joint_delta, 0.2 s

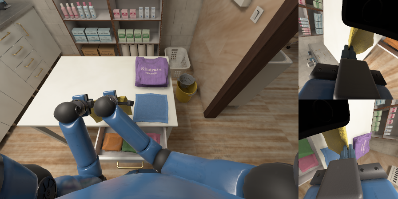R joints -55 26 106 -30 -96 -57, 491 184 1055, 68 12 -72, 71 12 69, 5. L joints 16 -2 145 4 -99 -94, 469 310 1054, 69 12 -72, -71 -12 -70, 4. Torso joints 682. Base. Head 0 55. Camera 102 1 1598, 57 0 -82, 0 -100 0

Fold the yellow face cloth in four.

R498502495499503501495 L504499500500500500496 B500500500
